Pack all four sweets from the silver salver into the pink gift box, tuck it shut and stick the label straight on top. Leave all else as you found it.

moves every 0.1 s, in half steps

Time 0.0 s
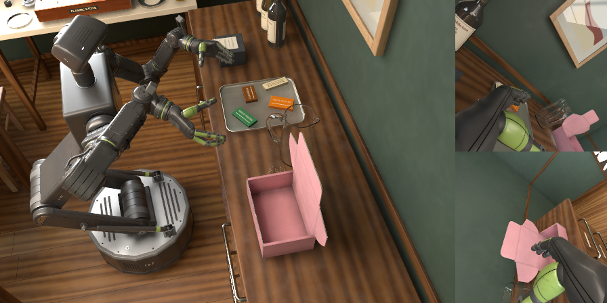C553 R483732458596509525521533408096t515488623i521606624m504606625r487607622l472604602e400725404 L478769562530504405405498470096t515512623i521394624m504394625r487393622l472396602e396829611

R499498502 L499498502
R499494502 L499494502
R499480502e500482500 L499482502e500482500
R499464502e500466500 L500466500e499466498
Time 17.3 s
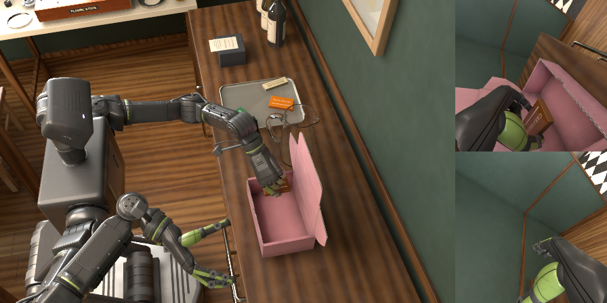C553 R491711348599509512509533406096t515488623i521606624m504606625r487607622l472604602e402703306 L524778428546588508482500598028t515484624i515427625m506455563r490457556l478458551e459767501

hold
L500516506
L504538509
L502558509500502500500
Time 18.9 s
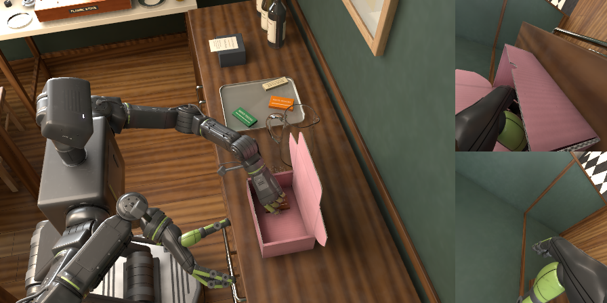C553 R491711348599509512509533406096t515488623i521606624m504606625r487607622l472604602e402703306 L525806430547588508483500599035t515488624i515422625m506455563r490457556l478458551e453783503

Lt500503500i500493500m500501506r500501504l500501503
Li500496500m500500507r500502507l501502506
Lm500500506l501501503
Lt500499500m500500505r500500504l500500502
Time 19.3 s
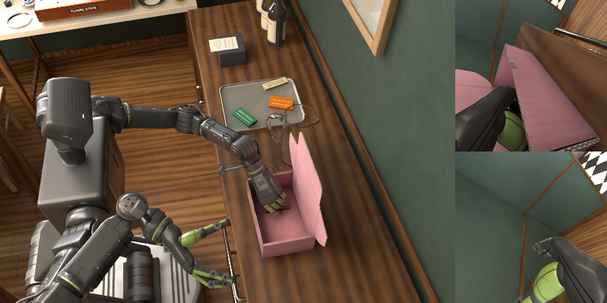C553 R491711348599509512509533406096t515488623i521606624m504606625r487607622l472604602e402703306 L525806430547588508483500599039t515490624i515416626m506456571r490459563l479461556e453783503

Lr500500502l500500502
Lm500500502r500500502l501501502
Ll501501503
L498494501r500500502
L498476501
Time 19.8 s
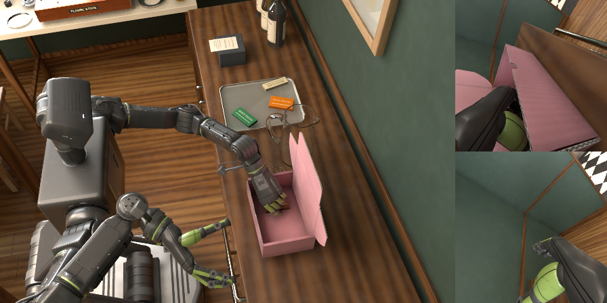C553 R491711348599509512509533406096t515488623i521606624m504606625r487607622l472604602e402703306 L525805430547588508483500599039t515490624i515416626m506456574r490459566l479461559e453782503

L498452501
L498426501
L497408503t500506500i500494500
L490404508498496501500t500509500i500491500
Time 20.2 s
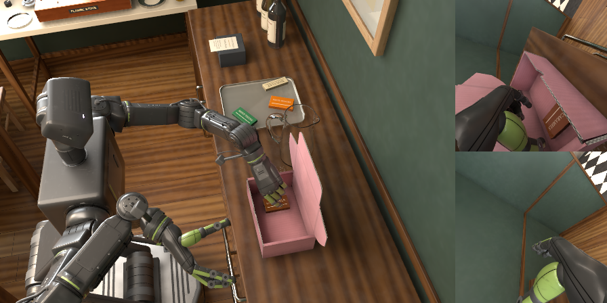C553 R491711348599509512508533406096t515488623i521606624m504606625r487607622l472604602e402703306 L525789430547588508483500599043t515493624i515413626m506456574r490459566l479461560e456776503

L481410516496490501500
L465438530492480500500
L451466543485472500500
L445486552483468502500e468520558
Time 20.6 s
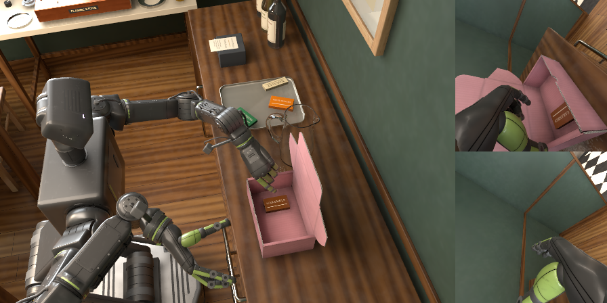C553 R491711348599509512509533406096t515488623i521606624m504606625r487607622l472604602e402703306 L517778437545589508467508594052t515499624i515407626m506456574r490459566l479461560e455772509

L443492551484468500500
L444496549484468500500
L446496548483468502500
L450496549483468502500
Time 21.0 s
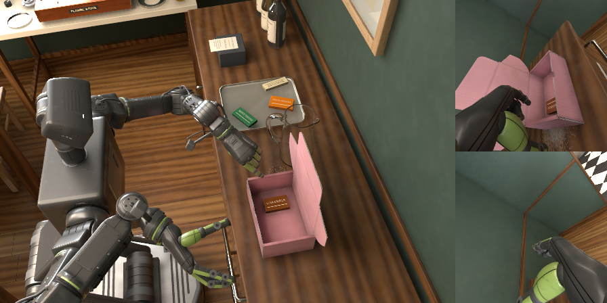C553 R491711348599509512509533406096t515488623i521606624m504606625r487607622l472604602e402704306 L506777447543590508445519582052t515499624i515407626m506456574r490459566l479461560e447778520

L452496549485468502500
L458498551485468502500
L462496550483468502500
L468496552484468500500
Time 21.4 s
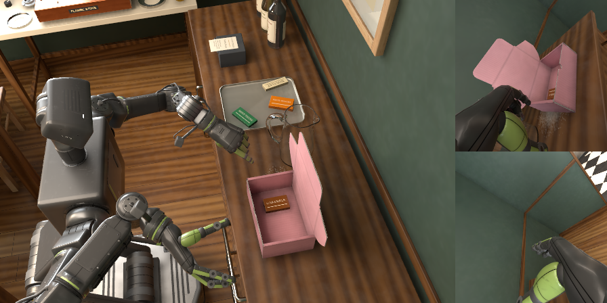C553 R491711348599509512509533406096t515488623i521606624m504606625r487607622l472604602e402704306 L497777458540591506428527563052t515499624i515407626m506456574r490459566l479461560e439782528

L474498551485468500500
L480498553483468502500
L484498552483468502500
L488498553484466500500
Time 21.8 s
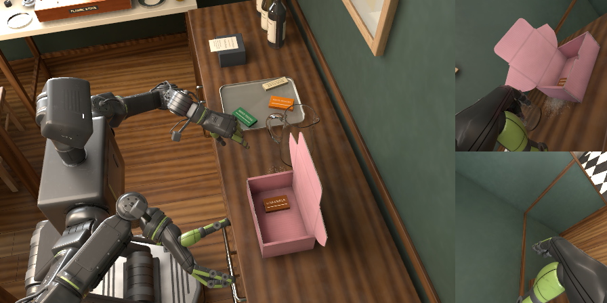C553 R491711348599509512509533406096t515488623i521606624m504606625r487607622l472604602e402704306 L493777469538592504415534540052t515499624i515407626m506456574r490459566l479461560e431784534

L492498554484466500500
L498500555485468502500
L502500554485468502500
L509500554484468500500
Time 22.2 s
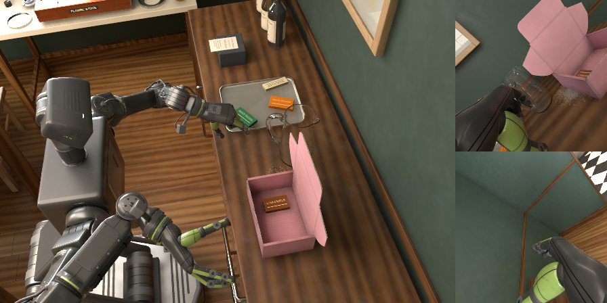C553 R491711348599509512509533406096t515488623i521606624m504606625r487607622l472604602e402704306 L494777481537593502408536513052t515499624i515407626m506456574r490459566l479461560e425786537

L511500554484468500500
L512500555484468500500
L516502556484468500500
L519502555484468500500
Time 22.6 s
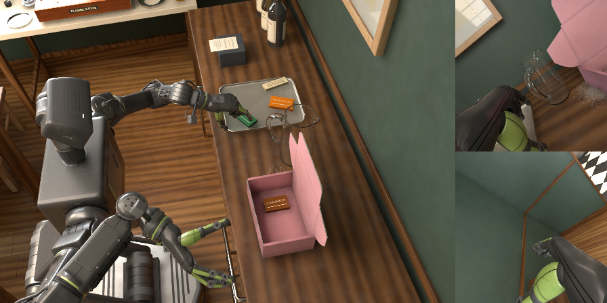C553 R491711348599509512509533406096t515488623i521606624m504606625r487607622l472604602e402704306 L497777493536593499408536486052t515499624i515407626m506456574r490459566l479461560e421788539

L521504555483468502500
L525506554485468502500
L527506555485466500500
L529506555484466500500
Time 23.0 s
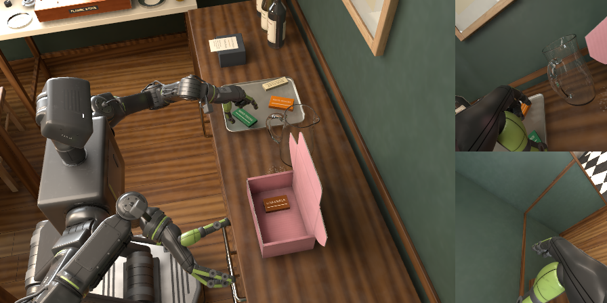C553 R491711348599509512509533406096t515488623i521606624m504606625r487607622l472604602e402704306 L503779504536593496414532460052t515499624i515407626m506456574r490459566l479461560e421789538

L533508556484468500500
L535510555484468500500
L537510555484468500500
L539510556484468500500
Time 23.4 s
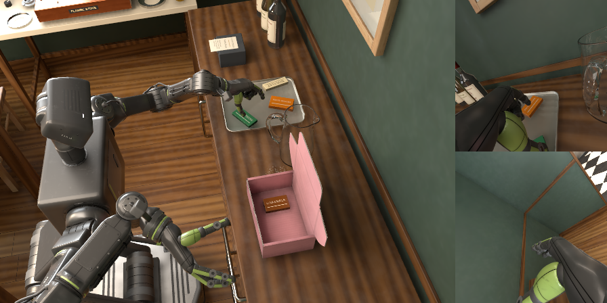C553 R491711348599509512509533406096t515488623i521606624m504606625r487607622l472604602e402704306 L511781516536593493426524437052t515499624i515407626m506456574r490459566l479461560e423790536

L541510556484468500500
L543512555485468500500
L545514555485466500500
L545514555484466498500e531488485
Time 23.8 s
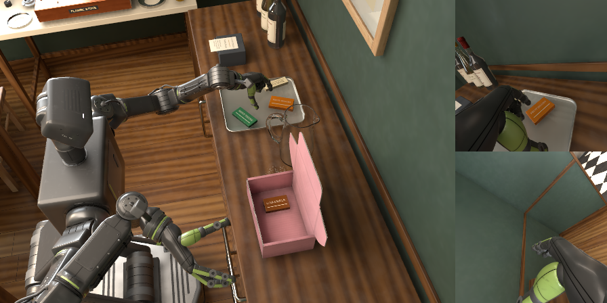C553 R491711348599509512509533406096t515488623i521606624m504606625r487607622l472604602e402704306 L521784528538592491444515418052t515499624i515407626m506456574r490459566l479461560e429789532

L545514557484468498500
L545514557484468500500
L543512555484468500500
L537510547487472501500
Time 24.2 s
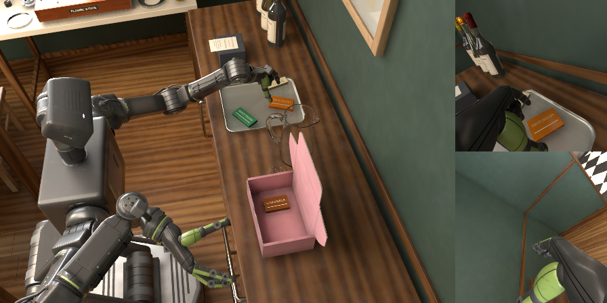C553 R491711348599509512509533406096t515488623i521606624m504606625r487607622l472604602e402704306 L531788540540591489465504406052t515499624i515407626m506456574r490459566l479461560e437785528

L528506536490478499500
L514502518
hold
hold
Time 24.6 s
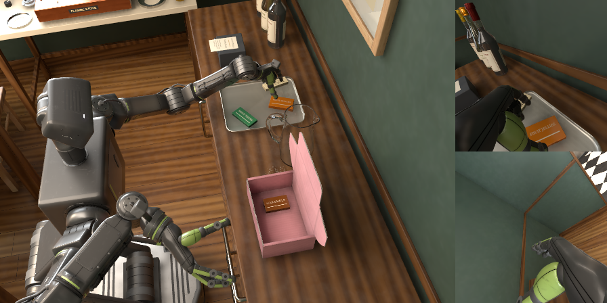C553 R491711348599509512509533406096t515488623i521606624m504606625r487607622l472604602e402704306 L534789543541591489472500404052t515499624i515407626m506456574r490459566l479461560e440783526

hold
hold
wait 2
L499496498
hold
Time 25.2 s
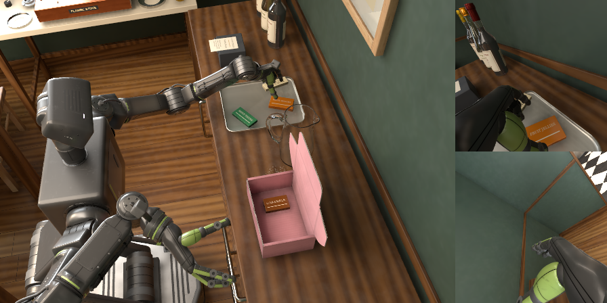C553 R491711348599509512509533406096t515488623i521606624m504606625r487607622l472604602e402704306 L534789543541591489472501404052t515499624i515407626m506456574r490459566l479461560e440783526

hold
hold
L501514498
L503532495500498500500
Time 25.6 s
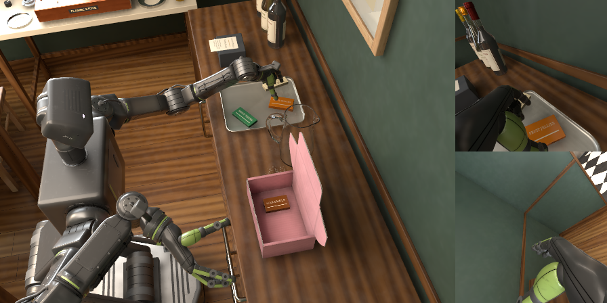C553 R491711348599509512509533406096t515488623i521606624m504606625r487607622l472604602e402704306 L535791543541591489472501404052t515499624i515407626m506456574r490459566l479461560e440783526

L506548493
L506550493
L503548495
L503538497
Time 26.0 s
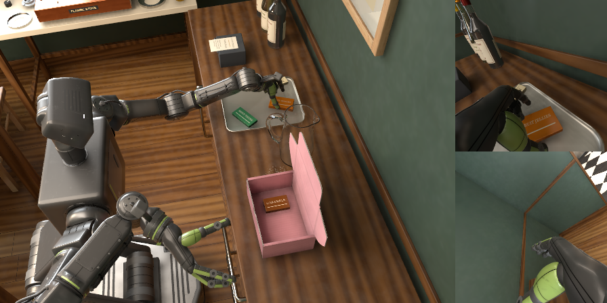C553 R491711348599509512509533406096t515488623i521606624m504606625r487607622l472604602e402704306 L536802541541591489473501404052t515499624i515407626m506456574r490459566l479461560e439788523

L502532499
L502524499
L501514498
hold
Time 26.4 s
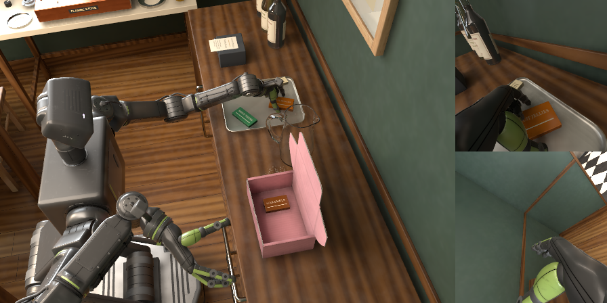C553 R491711348599509512509533406096t515488623i521606624m504606625r487607622l472604602e402704306 L537806541541591489473501404052t515499624i515407626m506456574r490459566l479461560e438790522

hold
Lt500494500i500505500
Lt500488500i500511500
Lt500488500i500511500
Lt500489500i500511500
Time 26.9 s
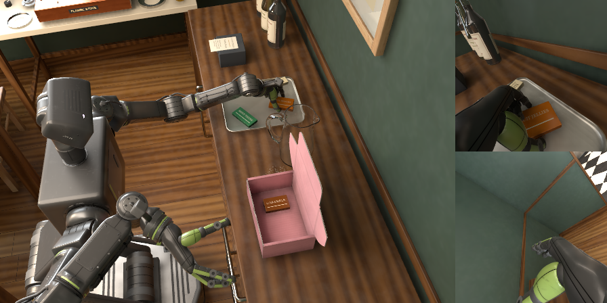C553 R491711348599509512509533406096t515488623i521606624m504606625r487607622l472604602e402704306 L537806541541591489473501404038t515489624i515417626m506456574r490459566l479461560e438790522

Lt500498500i500502500
Lt501494500i501506500m500500498r500500498l500499498
Lt501490499i501510499m500500497r500500497l501500497
Lm500500497
Lt501488498i501512498m500500497r500500497l501500497
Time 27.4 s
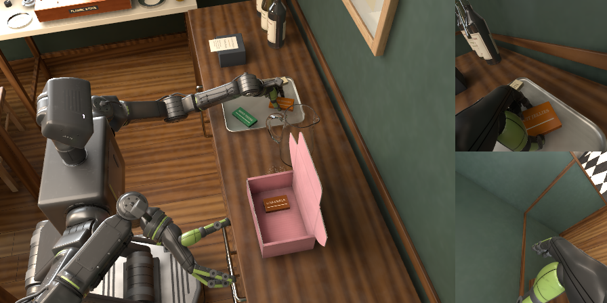C553 R491711348599509512509533406096t515488623i521606624m504606625r487607622l472604602e402704306 L537806541541591489473501404032t515486624i515420626m506456571r490459564l479461557e438790522

Lt501488498i501512498m500500497r500500497
Lm500500497l500500498
Lm500500497r500500497l500500498
hold
L498494501t500488499m500500497r500500497l500499498
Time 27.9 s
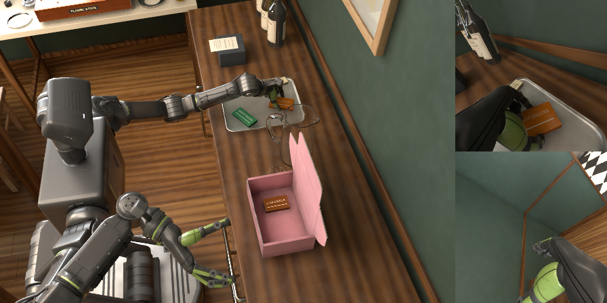C553 R491711348599509512509533406096t515488623i521606624m504606625r487607622l472604602e402704306 L537806541541591489473501404032t515485624i515421625m506456567r490460560l479461554e438790522

L498476501
L496452499m500500497r500499498l500499498
L485440488500502500500e501482513
L467440475500504500500
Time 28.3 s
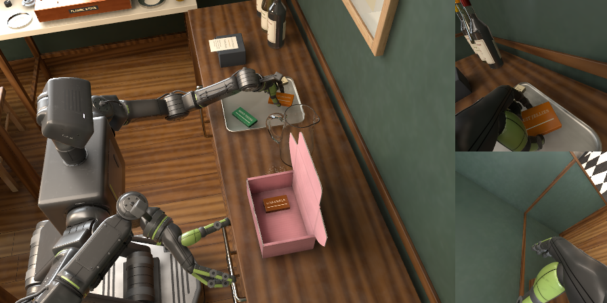C553 R491711348599509512509533406096t515488623i521606624m504606625r487607622l472604602e402704306 L536798540541591489472501404032t515486624i515421625m506456564r491459557l479460552e439787524

L445450457500508500500m500499499r499499499l500499499
L426462441500512500500
L418468435500512500500
L416470433499512502500t502487499r500499499l500499500
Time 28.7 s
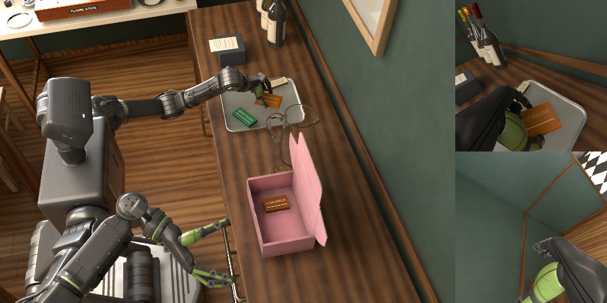C553 R491711348599509512509533406096t515488623i521606624m504606625r487607622l472604602e402704306 L522789529541590487466501406032t515486624i515421625m506455563r490458557l478459551e433791527

L415470430499514502500e473516509
L417470431499514502500e479512509
L421470430498514499500e483498516
L427470425498516499500e478450558
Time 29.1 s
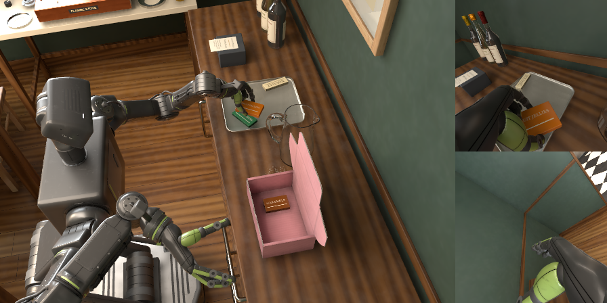C553 R491711348599509512508533406096t515488623i521606624m504606625r487607622l472604602e402704306 L504783514539590482457501410032t515485625i515421625m506455563r490457556l478458551e428793529

L437472417499518502500e485410579
L447478412499520504500e503404559
L466482402497524503500e525424523
L486484395498526501500e545444493
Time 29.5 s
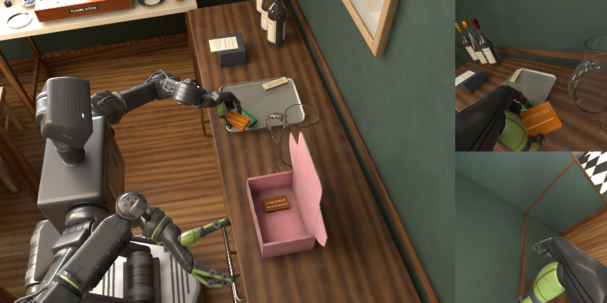C553 R491711348599509512509533406096t515488623i521606624m504606625r487607622l472604602e402704306 L493778495536591477444502417032t515485625i515421625m506455563r490457556l478458551e429776541

L508486390499528502500e558452478
L525490391499528502500e562448467
L537496398498528501500e554444469
L546498403498528499500t500488498i501512499e551452462
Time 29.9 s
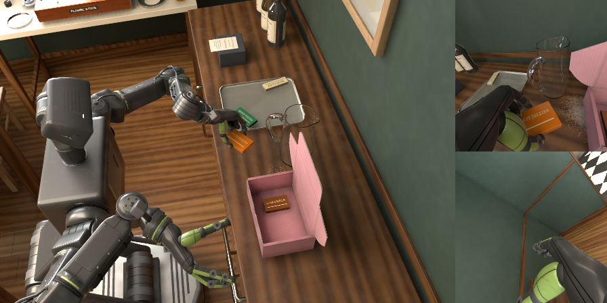C553 R491711348599509512508533406096t515488623i521606624m504606625r487607622l472604602e402703306 L497777472530591471428501430032t515485625i515421625m506455563r490457556l478458551e441765534

L550498406498526499500e550474451
L553500402500526500500e551494439
L552498404500526500500e548494434
L552498404498528499500
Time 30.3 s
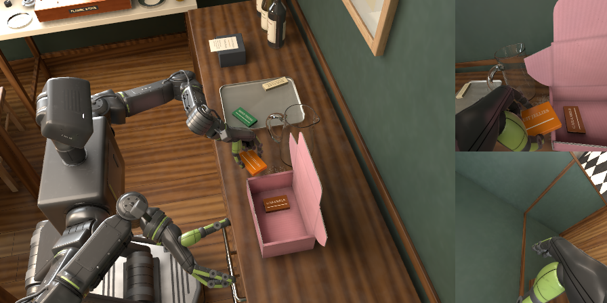C553 R491711348599509512508533406096t515488623i521606624m504606625r487607622l472604602e402704306 L508777450523591466416500445032t515485624i515421625m506455563r490457556l478458551e452760521

L552498404498528499500
L552498404499526498500
L552498404499526498500
L552498406499526498500e528486425
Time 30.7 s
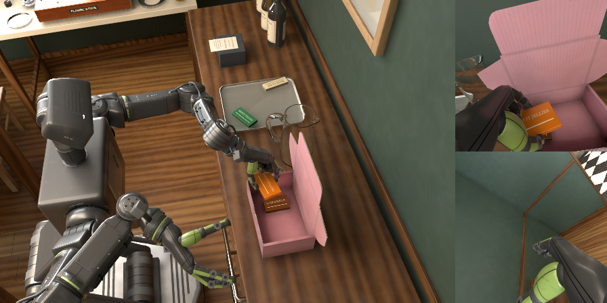C553 R491711348599509512508533406096t515488623i521606624m504606625r487607622l472604602e402704306 L518777429515591462407500463032t515485624i515421625m506455563r490457556l478458551e460760505

L551498408499526498500
L548498411499524498500
L537500429498518499500
L527498451498514499500
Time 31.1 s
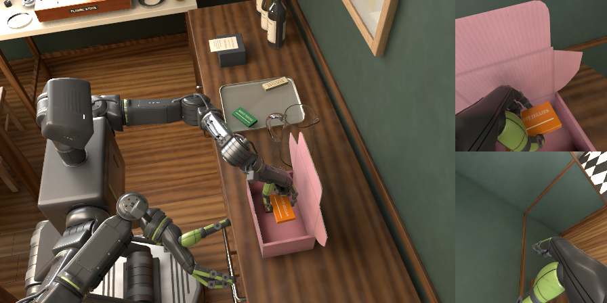C553 R491711348599509512508534406096t515488623i521606624m504606625r487607622l472604602e402703306 L528778410508591459402500480032t515485624i515421625m506455563r490457556l478458551e464757490

L514498477
hold
hold
hold
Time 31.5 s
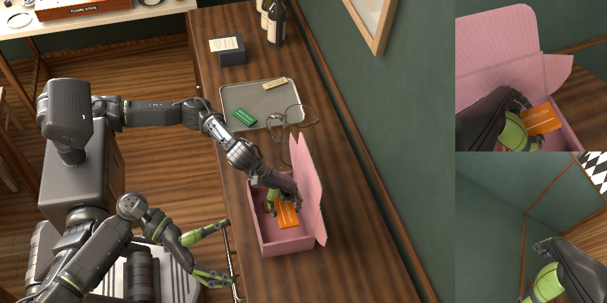C553 R491711348599509512509533406096t515488623i521606624m504606625r487607622l472604602e402703306 L530778407507591459401500483032t515485624i515421625m506455563r490457556l478458551e464757486

hold
hold
L498516501
L497538503
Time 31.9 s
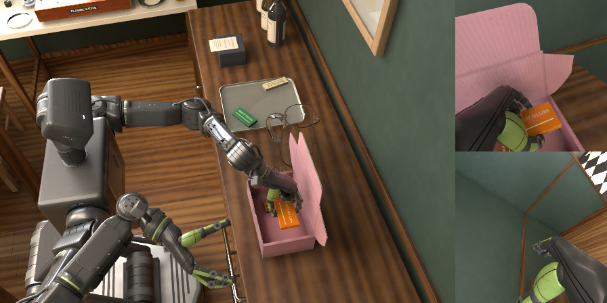C553 R491711348599509512509533406096t515488623i521606624m504606625r487607622l472604602e402703306 L530779406507591459401500483032t515485624i515421625m506455563r490457556l478458551e464757487

L499558504
L499566504e494530507
L497570503
L497568503
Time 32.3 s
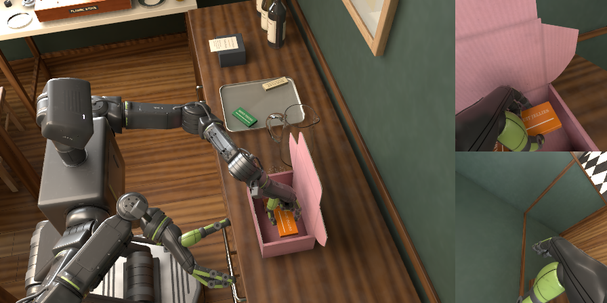C553 R491711348599509512509533406096t515488623i521606624m504606625r487607622l472604602e402703306 L530793407507591459402500483032t515485624i515421625m506455563r490457556l478458551e463765488

L497558503
L499542504
L497532503
L498526501t501491499i501509499
